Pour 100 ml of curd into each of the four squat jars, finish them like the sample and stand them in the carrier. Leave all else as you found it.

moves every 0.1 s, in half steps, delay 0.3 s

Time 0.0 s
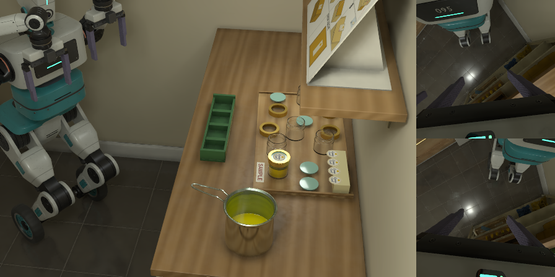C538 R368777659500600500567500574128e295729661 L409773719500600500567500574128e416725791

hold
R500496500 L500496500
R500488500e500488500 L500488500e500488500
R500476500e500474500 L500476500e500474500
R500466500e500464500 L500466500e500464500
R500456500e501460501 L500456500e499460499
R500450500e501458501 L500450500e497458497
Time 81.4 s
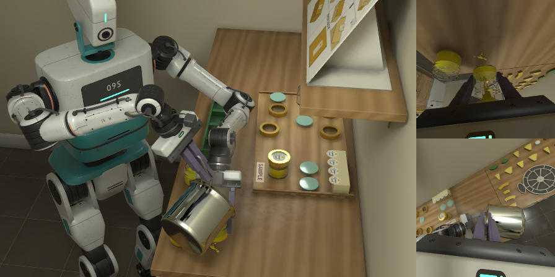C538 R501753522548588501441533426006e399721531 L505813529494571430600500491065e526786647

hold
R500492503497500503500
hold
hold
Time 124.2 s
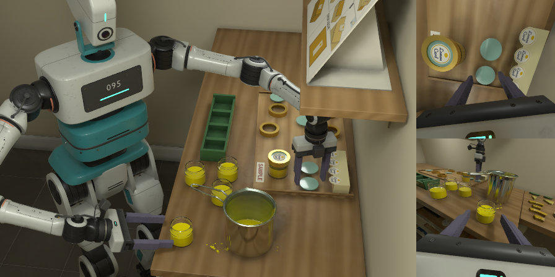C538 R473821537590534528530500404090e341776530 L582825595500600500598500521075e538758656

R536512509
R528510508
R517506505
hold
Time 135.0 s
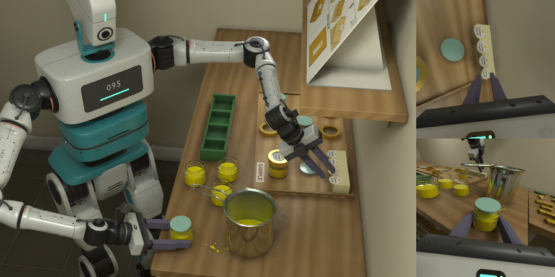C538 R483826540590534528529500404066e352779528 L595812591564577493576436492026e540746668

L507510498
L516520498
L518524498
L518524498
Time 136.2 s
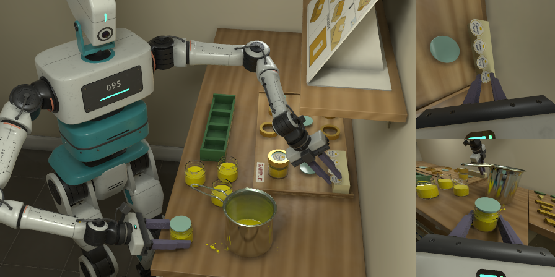C538 R483826540590534528529500404066e352779528 L601816590564577493576436492026e540748666

L510482498
L510486498
L508492500
hold
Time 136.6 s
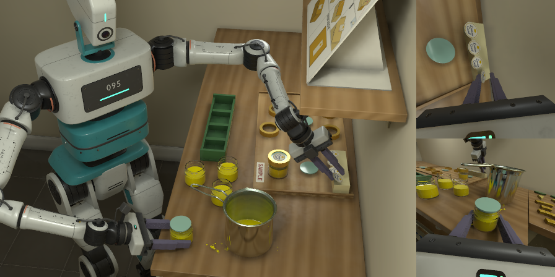C538 R483826540590534528529500404066e352779528 L603812590564577493576436492026e540747665

hold
L499500499500500500474
hold
L500500500
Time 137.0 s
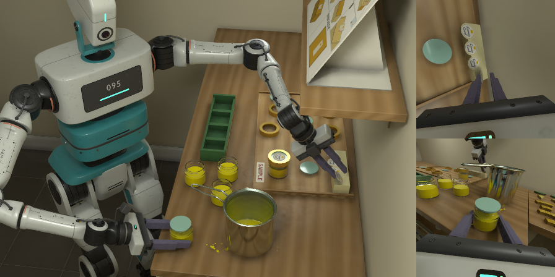C538 R483826540590534528529500404066e352779528 L604811590564577493576436492026e540747665

Le499494499
hold
hold
hold
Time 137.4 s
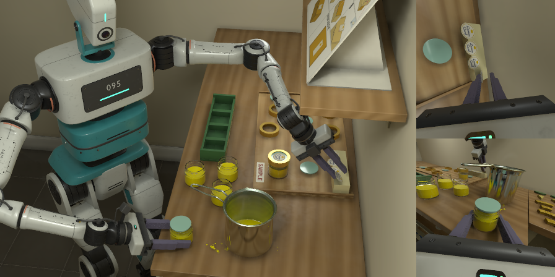C538 R483826540590534528529500404066e352779528 L604811590564577494576436492007e540746665

hold
hold
L494484500
L484466499
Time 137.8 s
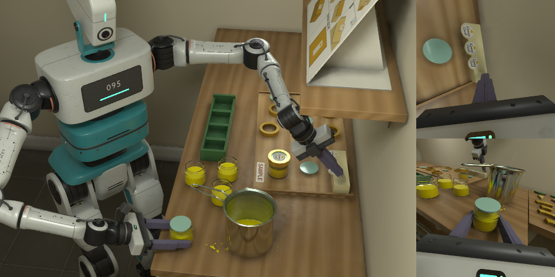C538 R483826540590534528529500404066e352779528 L604811590564577493576436492000e540746665

L459460488500504500500
L432462473499508499500
L416466466500510497500e499482499
L410468463501512499500e498482487
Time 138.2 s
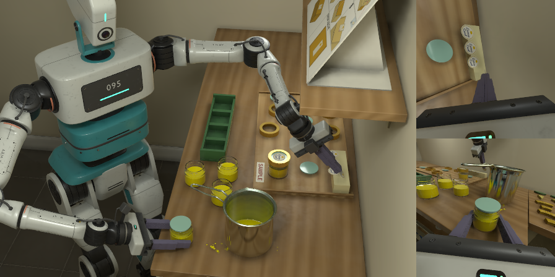C538 R483826540590534528529500404066e352779528 L599805588564577492576436491000e540744666

L409470462500512500500e497480483
L407470461500512500500e497482477
L407470461500512500500e495484470
L407470461500512500500
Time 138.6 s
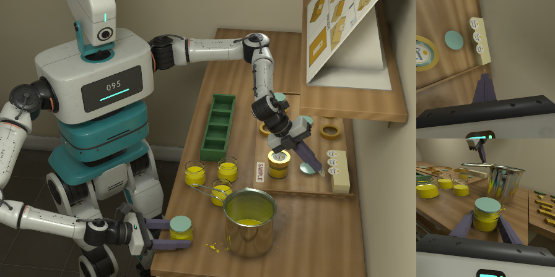C538 R483826540590534528529500404066e352779528 L580798580564575486574434485000e540740664

L407470463500512500500
L409468462499512499500
L409468462499512499500
L407470461500512500500
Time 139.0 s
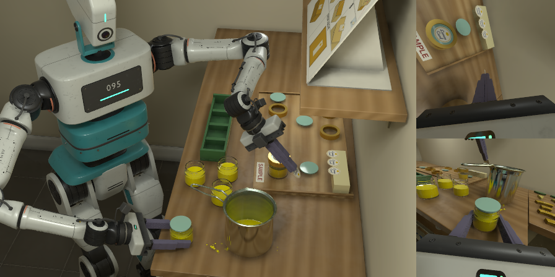C538 R483826540590534528529500404066e352779528 L559791572563575480572434478000e538737657

L407476461501512499500e478476440
L405482461501512499500e475476440
L405490461500512500500e473484441
L403498459499514499500
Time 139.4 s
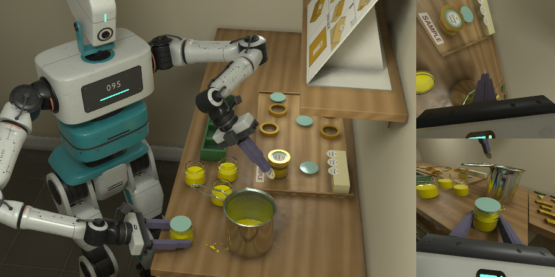C538 R483826540590534528529500404066e352779528 L538784563562574474568433472000e535733645

L403500459499514499500
L403502459500514500500
L405504461500512500500
L405510461499512499500e448496436
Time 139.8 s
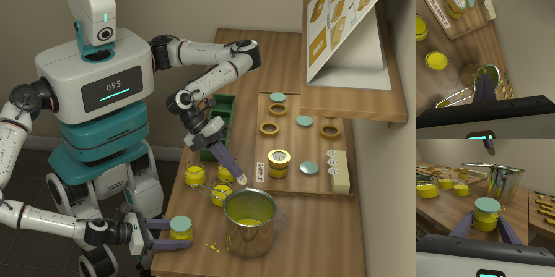C538 R484826540590534528529500404066e352779528 L516783554560573467564432465000e527730631

L410528463499512499500
L419548466500512500500
L426564470500510500500
L436572474499508499500
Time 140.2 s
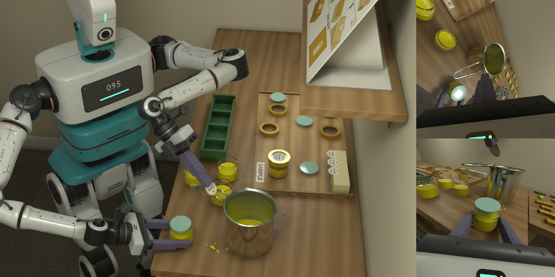C538 R484826540590534528529500404066e352779528 L493787545557572461560431459000e516731617

L453566480497508500500
L470554488
L486542495
L496530499500502500521
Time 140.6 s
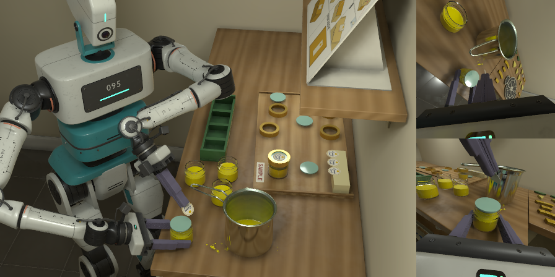C538 R484826540590534528529500404066e352779528 L482801540556572458557430456000e507739607

L500516500
hold
hold
L500498500501500501500
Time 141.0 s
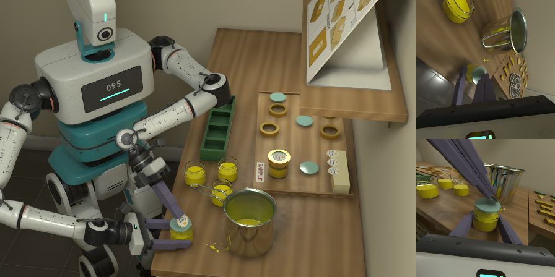C538 R483826540590534528529500404066e352779528 L480808539555572457556430456020e506743606

L500500500506500506500
L500502500509500511500
L500506500514500520500e513494510
L501506501519500524500
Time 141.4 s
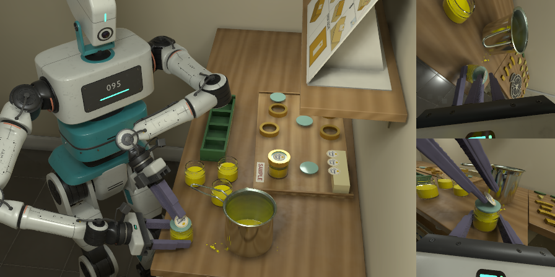C538 R483826540590534528529500404066e352779528 L480807539554573458558432455021e506743606

L500504500520500528500
L497506500522500529500
L496508501520500528500
L497508503520500528500
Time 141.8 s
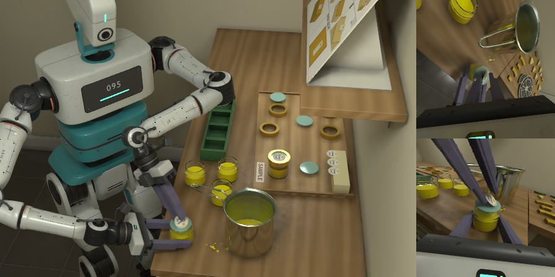C538 R483826540590534528529500404066e352779528 L480809539540586469568449447021e510743609

L497508503522500526500
L497508503520500525500
L496506501516500521500
L499504501512500514500
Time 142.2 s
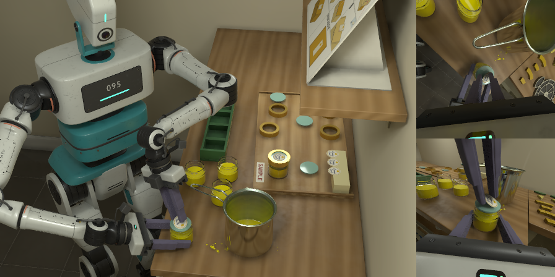C538 R483826540590534528529500404066e352779528 L479810540520597484576475441021e511746610

hold
L500500500
hold
hold
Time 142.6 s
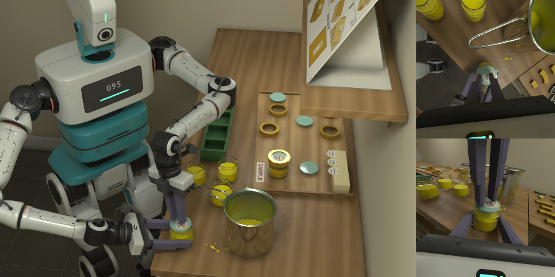C538 R483826540590534528529500404066e352779528 L479811540509599493578489439021e511748609

L500500500499500501500
hold
L500500500500500500500
L500500500
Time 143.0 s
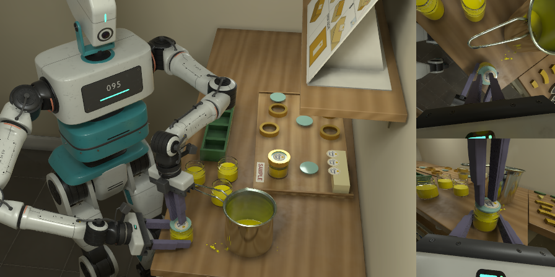C538 R483826540590534528529500404066e352779528 L478811540508599493578489439021e511748609

L503500503
L507500507
L510500510
L509500511
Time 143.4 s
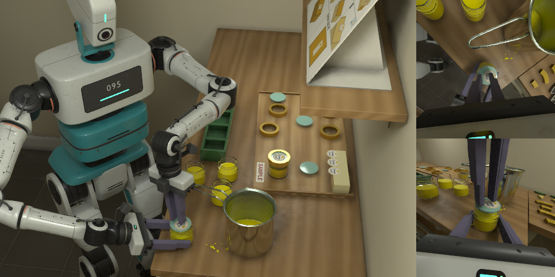C538 R483826540590534528529500404066e352779528 L479811541509599493578489439021e511748610

L507502510501500501500
L503504506507500507500
L497504503512500514500
L496506501513500518500
